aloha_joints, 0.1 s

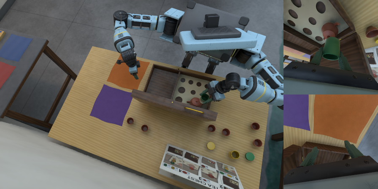R joints 149 68 -104 116 -72 94 102, 438 -331 136, -5 7 -100, -82 -58 0, 87. L joints 125 59 -72 140 85 -74 36, 421 145 161, 39 -41 -82, 74 68 1, 47. Torso joints 316. Base. Camera 865 98 1222, -26 -27 -93, -49 86 -11
[2.175, 1.035, -1.260, 2.447, 1.486, -1.283, 0.629, 0.43, 2.607, 1.186, -1.822, 2.017, -1.256, 1.638, 1.783, 0.79, 0.316, 0.000, 0.000, 0.000]

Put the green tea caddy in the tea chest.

[2.180, 0.868, -1.285, 2.413, 1.388, -1.323, 0.793, 0.39, 2.606, 1.187, -1.822, 2.017, -1.256, 1.636, 1.782, 0.79, 0.316, 0.000, 0.000, 0.000]
